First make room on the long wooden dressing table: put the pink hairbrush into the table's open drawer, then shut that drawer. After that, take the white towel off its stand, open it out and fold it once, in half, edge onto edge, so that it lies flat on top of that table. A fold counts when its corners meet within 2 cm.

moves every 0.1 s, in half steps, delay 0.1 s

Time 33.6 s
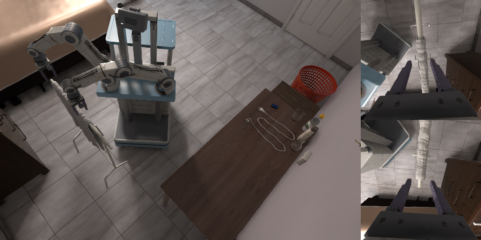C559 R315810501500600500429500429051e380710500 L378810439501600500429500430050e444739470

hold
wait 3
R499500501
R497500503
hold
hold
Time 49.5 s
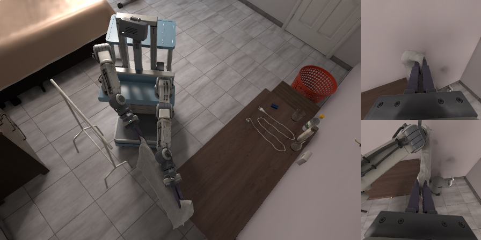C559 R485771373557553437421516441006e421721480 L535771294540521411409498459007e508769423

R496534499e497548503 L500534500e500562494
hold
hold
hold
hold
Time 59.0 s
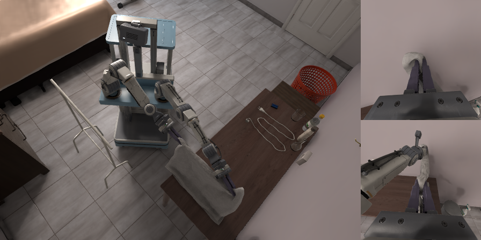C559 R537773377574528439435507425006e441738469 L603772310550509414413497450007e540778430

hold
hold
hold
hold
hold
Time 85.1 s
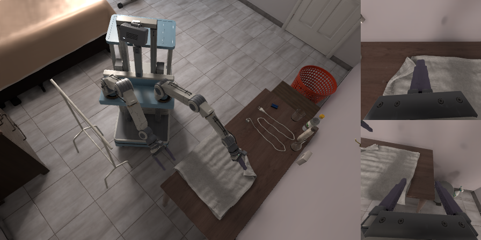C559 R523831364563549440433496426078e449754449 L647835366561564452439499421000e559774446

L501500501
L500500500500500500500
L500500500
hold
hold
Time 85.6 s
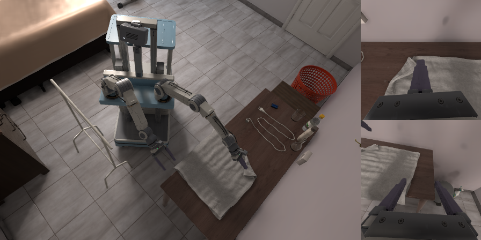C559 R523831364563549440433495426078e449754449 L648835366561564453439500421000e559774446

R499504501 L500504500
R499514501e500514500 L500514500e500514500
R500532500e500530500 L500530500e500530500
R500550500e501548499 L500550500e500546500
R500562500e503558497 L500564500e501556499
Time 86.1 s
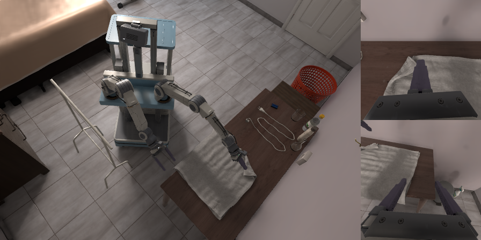C559 R523834365563549440433495426078e449756449 L648838366561564453439500421000e559776446

R500564500e503560497 L500566500e501558499
R500562500e501558499 L500560500e500556500
R500556500e500556500 L500552500e500552500
R500554500e500554500 L500552500e500552500
R500552500e500552500 L500550500e499550501
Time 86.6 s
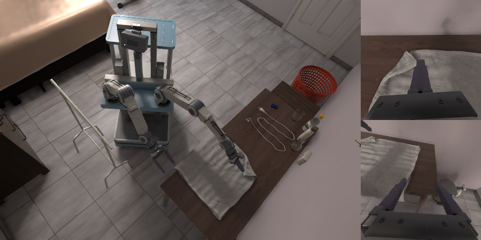C559 R523847364563549440433495426078e450767449 L648851366561564453439500421000e559788446

R500550500e500552500 L500550500e500550500
R500550500e499550501 L500550500e499550501
R500546500e499550501 L500546500e499550501
R500536500e497544506 L500536500e497544503
Re497528506 Le497528503
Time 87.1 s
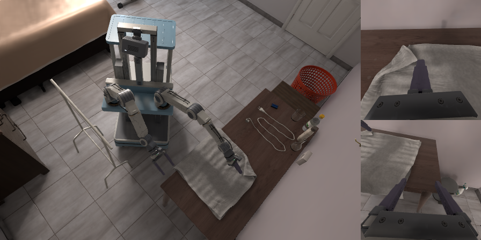C559 R523857364563549440433496426078e450778449 L648861366561564453439500421000e559798446

hold
hold
hold
L501504501500500500518
L516510501503500497500
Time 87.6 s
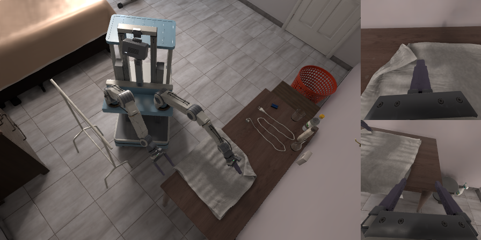C559 R523859364563549440433495426078e449781449 L648862366561564453439500421000e559802446

L534516502508500494540
L552524503512498490524
L561528502514498488506
L550530503512500490500
L534532502
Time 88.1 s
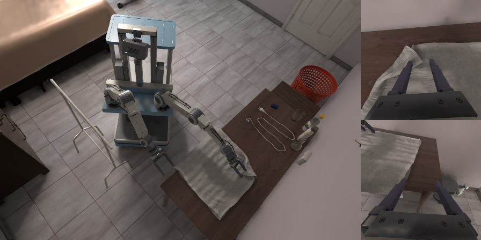C559 R523859364563549440433495426078e449781449 L656866366565563458440508421046e562811444

L517530502504500496500
L507530501501500499488
L507520504
L509510508500500500490
L510504512500500500490
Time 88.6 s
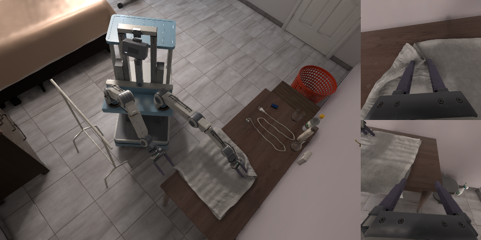C559 R523859364563549440433495426078e449781449 L659872367566563459440512421034e565820443

L510502515500500500490
L510502515500500500490
L509502514500498500490
L505502510501500501492
L503502506501500501492
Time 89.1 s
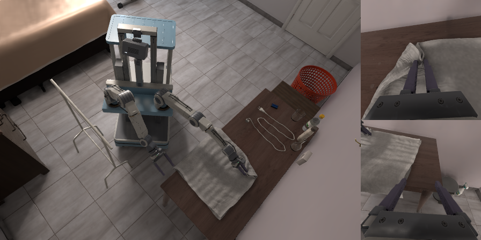C559 R523859364563549440433495426078e449781449 L661871369567562459440512421008e566819444

hold
hold
hold
L507488504494496500500
L514472505490494499500
L524454509486492498500
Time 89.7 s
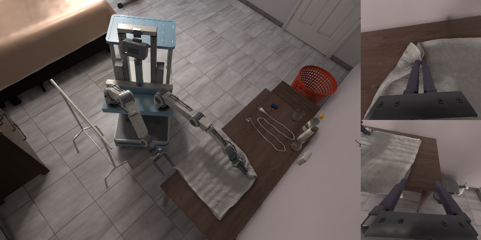C559 R523859364563549440433495426078e449781449 L662871370566563459440512421008e566819445

L531446510483490498500
L537448513481490496500
L540456516479490496500
L542466517479490496500
L543472521479488496500
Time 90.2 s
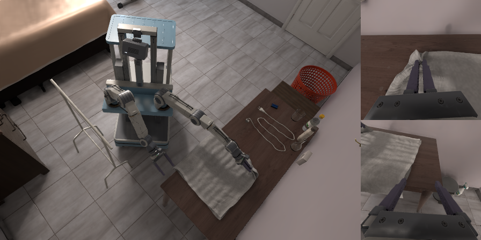C559 R523859364563549440433495426078e449781449 L668862372570557457445503416008e568818447

L545478523479488496500
L542486523479488496500
L542492526477490498500
L539496529479488499500
L538502530479488502500
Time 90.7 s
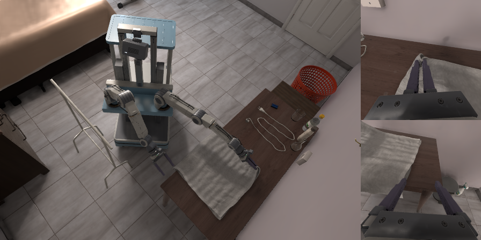C559 R523859364563549440433495426078e449781449 L676858376575548454452491413008e571821450

L536508531480488503500
L536514534479488505500
L534516534482488505500
L529516533482488505500
L525512529486490503500
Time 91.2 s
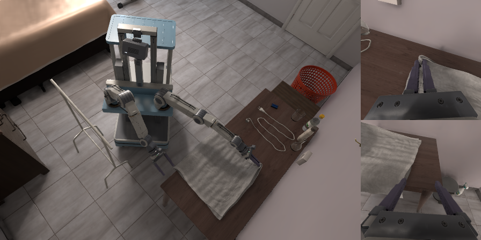C559 R523859364563549440433495426078e449781449 L684860383577544454460477411008e574825453

L516508518490494502500
hold
hold
hold
hold
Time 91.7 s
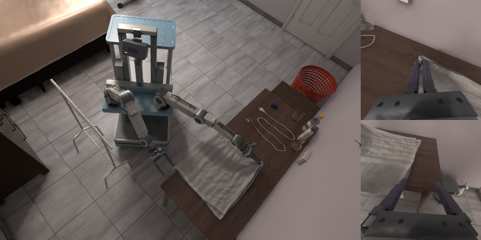C559 R523859364563549440433495426078e449781449 L687861386579542454464471411008e575828455

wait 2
L500510506499498504500
L502518510497496506500
L505524513496494507500
L505524513495494506533
L505518510
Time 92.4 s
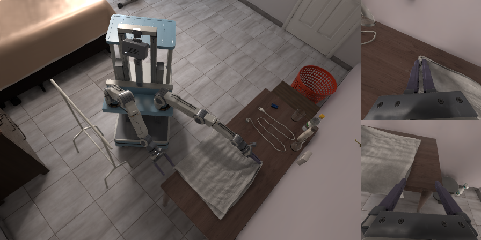C559 R523859364563549440433495426078e449781449 L687864388578543455467468411009e576828455

hold
hold
hold
hold
L497498500501500501500
L493492502506500503500
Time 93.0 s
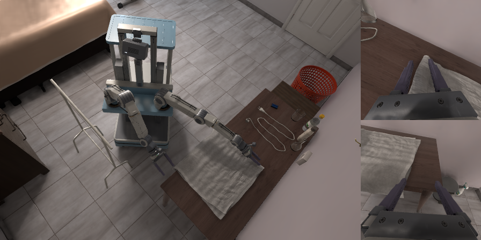C559 R523859364563549440433495426078e449781449 L688866389578544456468467411041e576829455

L486484503510502507500
L479474508516502509500
L472468512519504509503
L466466510522504509500
L461470507523506511514
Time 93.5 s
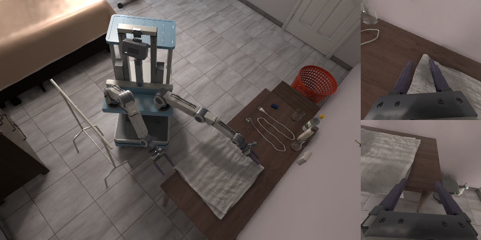C559 R523859364563549440433495426078e449781449 L684862390576551459469473409044e575823455

L449478496526510511500
L439488486527512509514
L431498474530518506500
L430508467531520505506
L432518461530522503500
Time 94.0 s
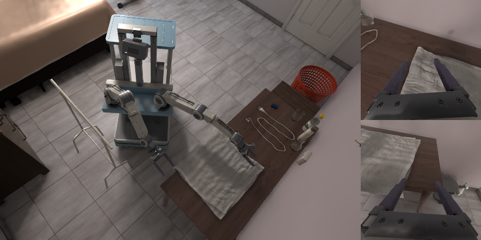C559 R523859364563549440433495426078e449781449 L673859388569562464462489408077e570811454

L435528458527522501503
L448530462523520499500
L459526470517516499500
L477516481
hold
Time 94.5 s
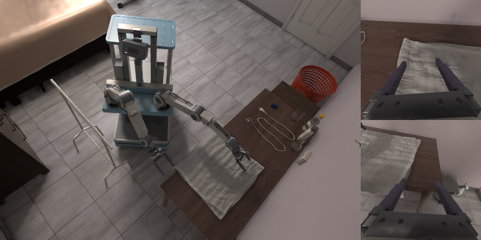C559 R523859364563549440433495426078e449781449 L662864380564569466450503414080e566809449

hold
hold
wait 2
L488498489500502500500
L474496473500506500495
L452494449500510500500
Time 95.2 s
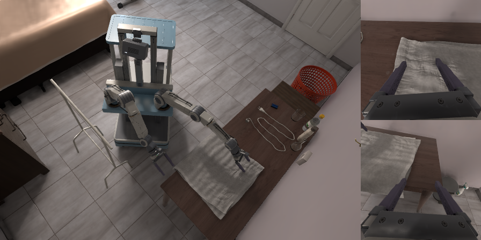C559 R523859364563549440433495426078e449781449 L661864379564569465449504414080e565809449

L436492428500514500495
L421490412497516500500
L409488401496518499496
L403490395496520499500
L399492394494520497495
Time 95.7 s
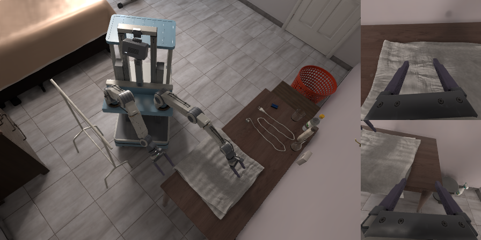C559 R523859364563549440433495426078e449781449 L646863363560568458440503420066e558807442

L399496394494520497500
L398498393493522496495
L396502394493522496500
L396504394491522495495
L395506396491522495500
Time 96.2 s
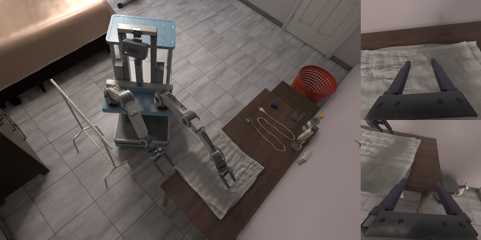C559 R523859364563549440433495426078e449781449 L628862344555565448430502428056e551808436

L398508398490522493497
L404510404489522495500
L414508414487520493500
L430508431489516495500
L448506451491512495500
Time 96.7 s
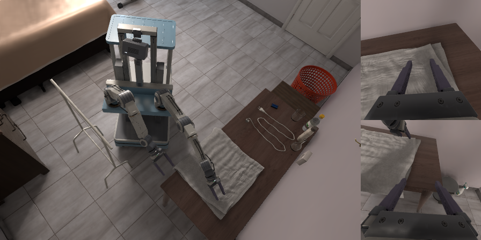C559 R523859364563549440433495426078e449781449 L608864323549559436420501440048e543814429

L469502471
L485502486497504500497
L494500495500502500497
hold
L500500500500500500500
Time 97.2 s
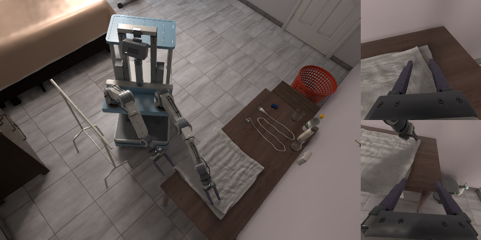C559 R523859364563549440433495426078e449781449 L601864317547556431417500444045e541817426

hold
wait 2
L500498500
hold
L501504496498502496497
L501514487498502490497
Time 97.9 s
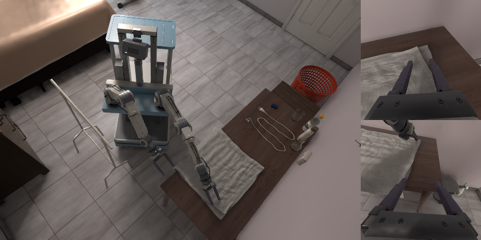C559 R523859364563549440433495426078e449781449 L601864317547555431417500444045e541818426

L502528483497504486500
L501534482497504486500
L501538487
L500536492498502493500
L503528500500500497488
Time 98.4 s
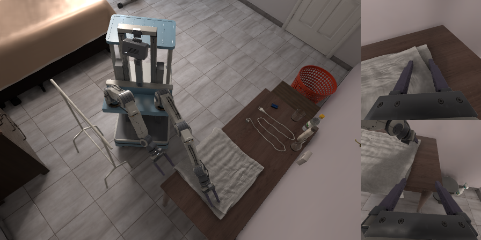C559 R523859364563549440433495426078e449781449 L601869314549551429416505446042e540823425

L507518504
L512506508500500500490
L516504509500500500490
L516502512500500500490
L517502511500500500490
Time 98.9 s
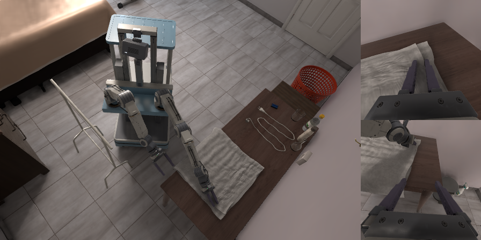C559 R523859364563549440433495426078e449781449 L603872315550550429416506446011e541825425

L513502510500500500495
L510502507501500501495
hold
hold
hold
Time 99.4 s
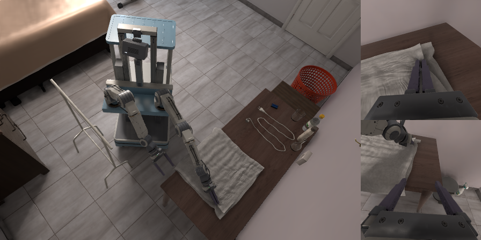C559 R523859364563549440433495426078e449781449 L605872316549550429416506446005e542824426

hold
hold
L496492499
L491482495500500500500
L485480486496500499500
L480484481493502499500
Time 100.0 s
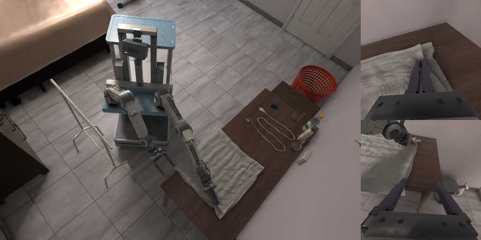C559 R523859364563549440433495426078e449781449 L605871316549550429416506446005e542824426

L478492477491504497500
L475496477490504496500
L475500477489504498500
L475500477489504498500
L483502484
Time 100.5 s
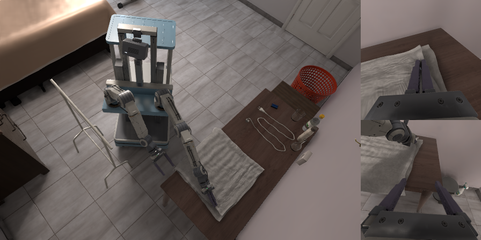C559 R523859364563549440433495426078e449781449 L600870311549544425415504448004e540825424

hold
hold
hold
hold
hold
L499484499497504497500
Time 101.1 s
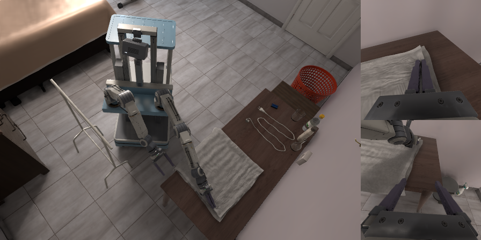C559 R523859364563549440433495426078e449781449 L598870310548542423415503448004e539826424

L497470497494506497500
L494460495493506496500
L491462492493506496500
L488476486
L484492482
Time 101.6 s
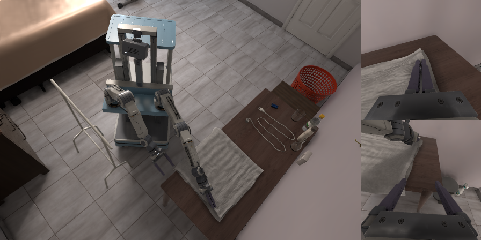C559 R523859364563549440433495426078e449781449 L598864309546539420413503451004e539822425

L485512483
L491526489
L497532494
L499532499
L499522499
